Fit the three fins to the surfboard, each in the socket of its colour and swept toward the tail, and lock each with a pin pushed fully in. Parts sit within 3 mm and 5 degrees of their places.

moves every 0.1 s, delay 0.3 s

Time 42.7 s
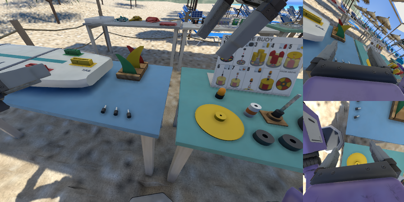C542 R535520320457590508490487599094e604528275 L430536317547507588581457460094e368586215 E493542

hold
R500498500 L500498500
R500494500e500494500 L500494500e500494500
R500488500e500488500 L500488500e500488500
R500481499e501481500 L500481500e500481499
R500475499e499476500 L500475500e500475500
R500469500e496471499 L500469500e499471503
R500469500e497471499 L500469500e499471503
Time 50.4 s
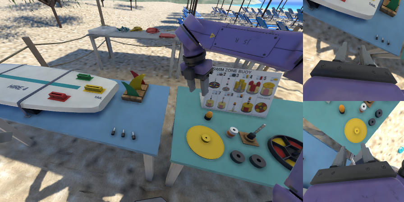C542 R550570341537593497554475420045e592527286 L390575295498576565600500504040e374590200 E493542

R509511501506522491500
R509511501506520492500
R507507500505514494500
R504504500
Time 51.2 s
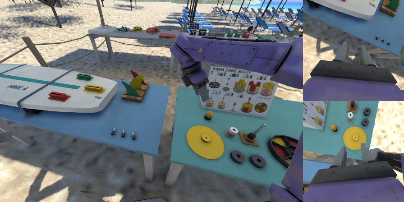C542 R556577342551586489510482402045e589528289 L390575295498576565600500504040e374590200 E493542

R506508501504514495500e493499503
R509511501505520492500e490498503
R509511501506521491500e488496502
R510510501506521491500e489498503 L499500500
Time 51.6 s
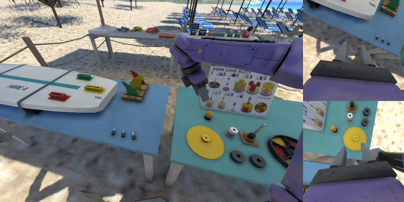C542 R557577342552585489506483402045e589528289 L390576295497577564600500504040e374590201 E493542

R509510501507521491500e491500505
R509510501506519492500e492500504
R507509500505517493500e491499503
R505507500504513495500e492499502
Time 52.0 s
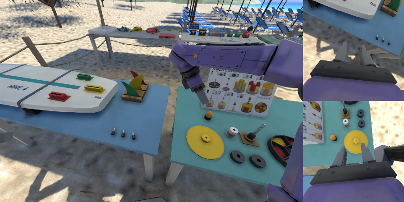C542 R560581342557580480477492403045e584527291 L390576295497577564600500504040e374590201 E493542

R503504500503509496500 L500500500
R502502500
hold
hold
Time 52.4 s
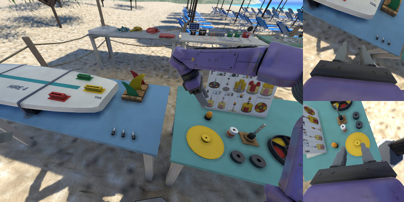C542 R562584342558577474462498408045e582527292 L390576295497577564600500504040e374590201 E493542

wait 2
B500500502
B500500506
B501500514
B502500523
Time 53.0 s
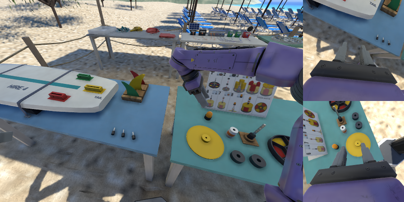C542 R562584342559577474459500409045e581527292 L390576295497577564600500504040e373590201 E493542

R499500500 B502500531
B502500538
R499500500 L499500499 B502500545
B503500552
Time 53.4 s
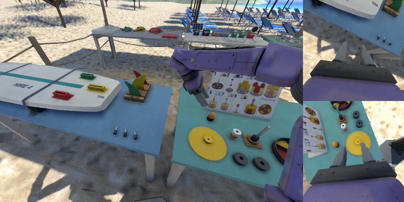C542 R562584342559577474459500409045e581527292 L390576295497577564600500504040e373590201 E493542

B504500559
R499500501 L500500499 B504500565
B504500570
L500500499 B505500574
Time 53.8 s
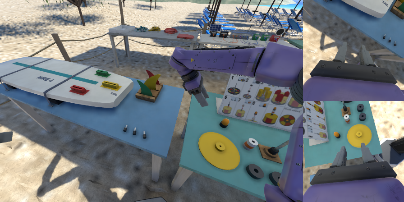C542 R562584342559577474459500409045e579527294 L390576295497577564600500504040e374590198 E493542

B505500579
B505500583
R499500500 B505500586
B506500588
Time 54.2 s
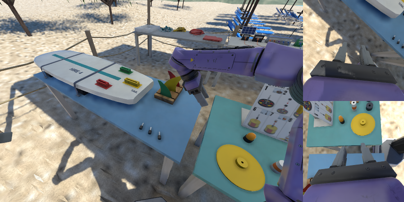C542 R562584342559577474459500409045e581527292 L390576295497577564600500504040e374590200 E493542

L500500499 B506500591
B506500592
B505500592
B505501592
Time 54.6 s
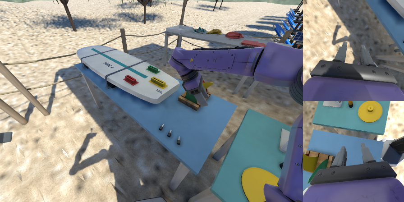C542 R562584342559577474459500409045e578527295 L390576295497577564600500504040e374590197 E493542

B505501591
B506501589
B506500585
B506500583
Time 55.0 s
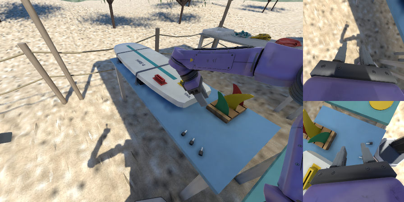C542 R562585342559576473459499409045e581527292 L390576295497577564600500504040e374590200 E493542

B505500579
B504500575
B504500569
B504500564
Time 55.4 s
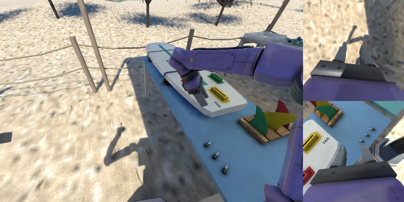C542 R562585342559576473459499409045e579527294 L390576295497577564600500504040e374590197 E493542

R501500500 B504500558
B503500551
L500499501 B503500544
R502500499 B502500536
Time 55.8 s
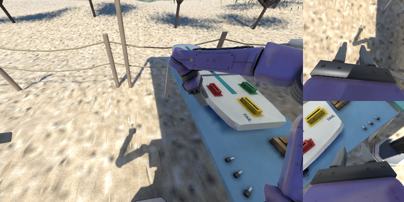C542 R562584342559576474459500409045e581527292 L390576295497577564600500504040e374590200 E493542

L501499501 B502500529
B501500521
B501500514
R501500500 L501500501
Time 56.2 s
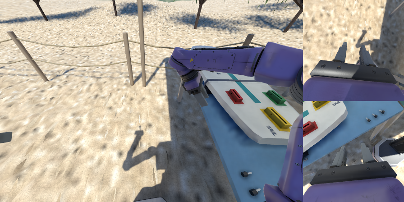C542 R562584342559576474459500409045e581527292 L390576295497577564600500504040e374590201 E493542

B503500497
B507500488
R501500500 B513500479
B519500470
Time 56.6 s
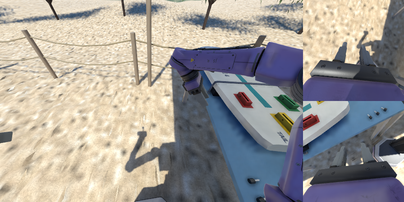C542 R562584342559576474459500409045e581527292 L390576295497577564600500504040e374590201 E493542

B524499462
R501501501 L501500502 B529499454
B533499448
B537498442
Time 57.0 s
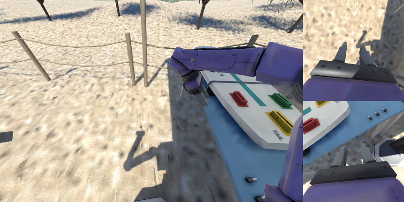C542 R563584342559577474459500409045e583527292 L390576295497577564600500504040e373590205 E493542

R501500500500501500500 B541498433
L501500501 B545497427
B549497424
B551496418
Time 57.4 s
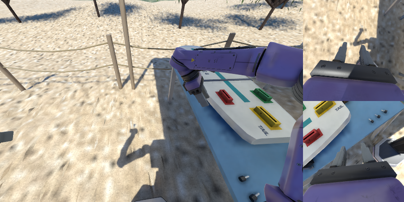C542 R563584342559577474459500409045e582527292 L390576295497577564600500504040e373590201 E493542

R501501501 L501500501 B553496416
B554495412
B556495412
B556495411
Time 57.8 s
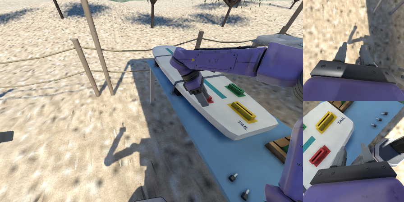C542 R563584342559576473459500409045e584527292 L390576295497577564600500504040e373590208 E493542

B556495413
B556495413
B555495414
B553496417
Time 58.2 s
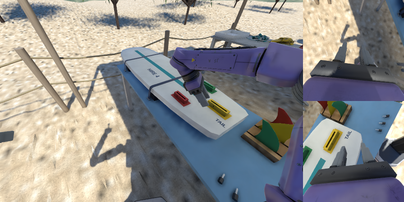C542 R563585342559577473459500409045e584527292 L390576296497577564600500504040e373590208 E493542

B550496420
B548496424
B544496429
B541497436
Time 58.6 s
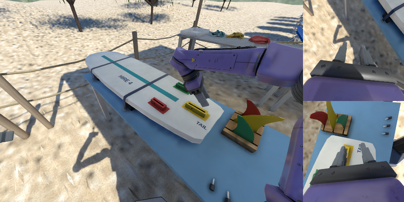C542 R563585342558577473459500409045e584527292 L390576295497577564600500504040e373590207 E493542

B537497443
B533498450
B527498457
R500499499 L500499498 B522498466
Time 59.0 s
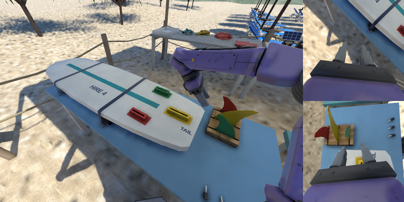C542 R563585342558577473459500409045e582527291 L390576295497577564600500504040e373590201 E493542

B517499472
R499499499 B512499482
B507499490
R498499499500499500500 L499500498
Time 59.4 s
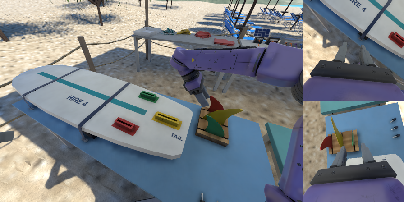C542 R563585342558577473459500409045e582527291 L390576295497577564600500504040e373590201 E493542

R499499499
hold
hold
hold
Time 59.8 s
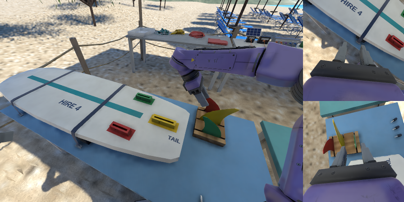C542 R563584342559577473459499409045e581527292 L390576295497577564600500504040e373590200 E493542

hold
hold
hold
hold
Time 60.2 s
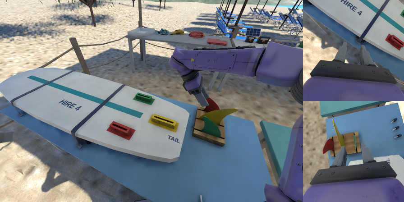C542 R562584342559577474459500409045e581527292 L390576295497577564600500504040e373590201 E493542

hold
R499507500 B500500500
R498514500
R497527499
R498537499
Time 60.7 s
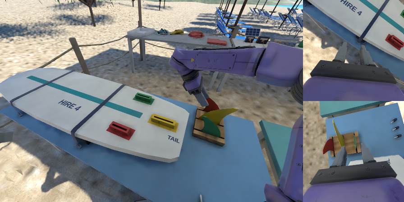C542 R562584342559577474459500409045e581527292 L390576295497577564600500504040e373590201 E493542

R503541497
R508538495
R511530494
R511521494
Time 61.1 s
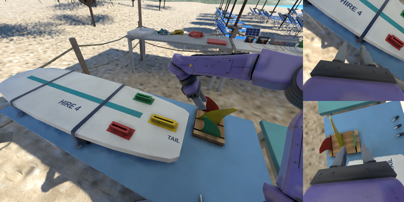C542 R562594342559576474460500409045e584533296 L390576295497577564600500504040e373590201 E493542

R509513496
R505507498
hold
R501501500
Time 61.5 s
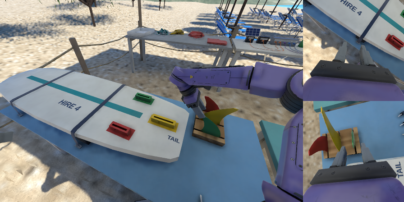C542 R565604340559577474459500409045e590537297 L390576295497577564600500504040e373590201 E493542

hold
hold
R504505498
R509512496
R518523492501499500500
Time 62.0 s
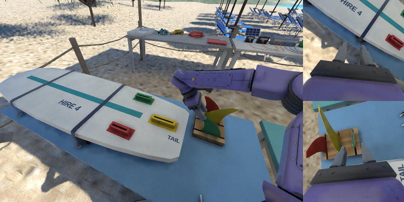C542 R566605340559577474459500409045e590538297 L390576295497577564600500504040e373590201 E493542

R524531490
R526533489
R523529490500500500500
R516521493
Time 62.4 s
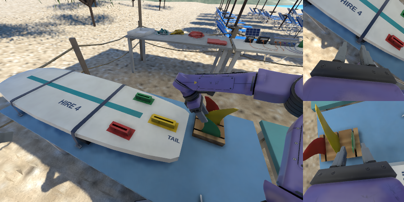C542 R571611338559577475460500408045e596541297 L390576295497577564600500504040e374590201 E493542

R509513496
R504506498
hold
hold
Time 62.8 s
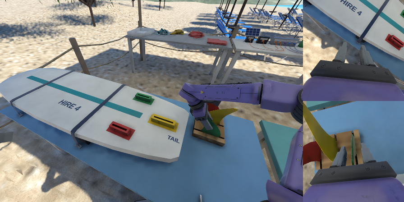C542 R577619335559577475460500408045e601546296 L390576295497577564600500504040e373590201 E493542

R500500500500500500460
R500500500500500500460
R500500500500500500463
hold
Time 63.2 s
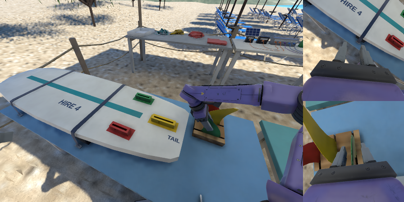C542 R578620335559577475460500408045e602546296 L390576295497577564600500504040e373590201 E493542

R500499500
R500493500
R500485500
R498470501500498500500
R495457503500496500500
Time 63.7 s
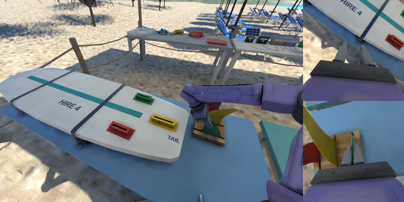C542 R577620335559577474460500408009e602546295 L390576295497577564600500504040e373590201 E493542

R490445506500491500500
R485438509500488499500
R482437510500485499500
R481440510500485499500
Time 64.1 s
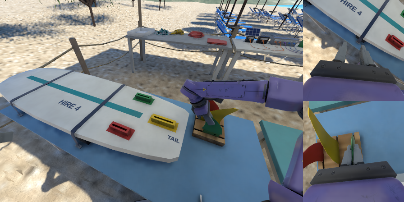C542 R577610335559577476463500407009e600539292 L390576295497577564600500504040e373590201 E493542

R485452508500487500500
R489466507500490500500
R495482504
R498492502
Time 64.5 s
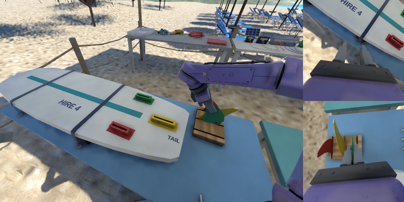C542 R572591338562577485477500403009e594530288 L390576295497577564600500505040e374590201 E493542

hold
hold
hold
R498499501500498500500
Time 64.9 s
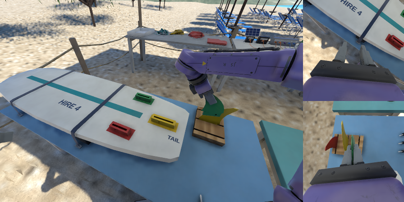C542 R569582340563577491485500401009e590525285 L390576295497577564600500504040e373590201 E493542

R496498503500495499500
R492495506500489499500
R489493509500485500500
R485490512500480500500
R484488513500478500500
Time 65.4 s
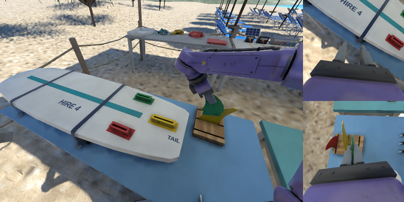C542 R568582340564577492487500401009e590525285 L390576295497577564600500504040e373590201 E493542

R483488514500476500500
R482487514500476500500
R482488514500476500500
R482488514500476500500
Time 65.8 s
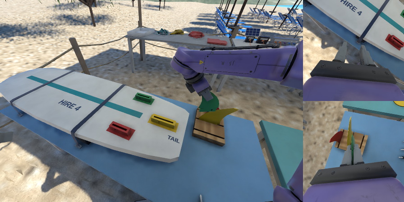C542 R563579345564576507511500401009e589524284 L390576295497577564600500504040e373590201 E493542

R481490514500476500500
R480492514500476500500
R479495514500476500500
R479497515500476500500
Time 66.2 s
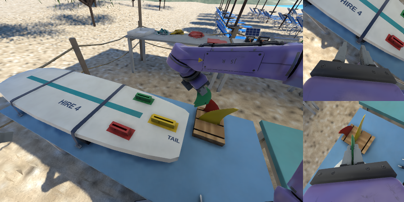C542 R558575349560576523535500406009e589523284 L390576295497577564600500504040e373590201 E493542

R478499515500476500500
R478499515500476500500
R477500514500476500500
R477499514501476501500
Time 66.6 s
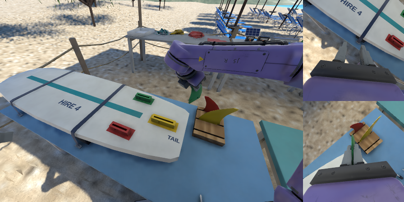C542 R550573354550576540563499422009e591525284 L390576295497577564600500504040e373590201 E493542

R477499513501476501500
R477499514500476501500
R477499513500476500500
R477500513500476500500
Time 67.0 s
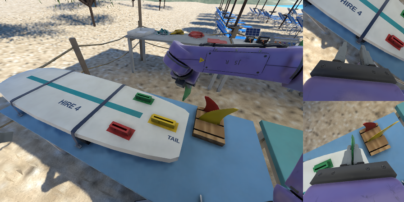C542 R543573359539577551580499440009e592527286 L390576295497577564600500504040e373590201 E493542

R476499513501476500500
R477499513500476500500
R477499512500476500500
R476499512500476500500
